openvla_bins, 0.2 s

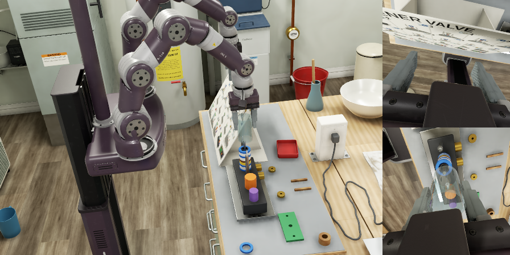R 183 -11 1593, 10 83 55, 99 -12 0, 52. L 155 -220 1836, 9 84 54, 7 53 -84, 94. Base. Camera 1131, -9 -84 -54

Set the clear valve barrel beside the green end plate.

153 141 102 128 128 128 119 128 128 128 128 128 128 255 128 128 128
